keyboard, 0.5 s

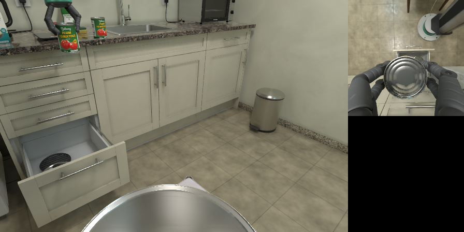R -433 119 926, 15 97 -19, -79 0 -62, 56, tips 19 -37 146, 18 35 146, -18 37 146, -18 -40 146. Camera 1119, 1 48 88, 100 -1 0

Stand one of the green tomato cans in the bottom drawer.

> f51 x14
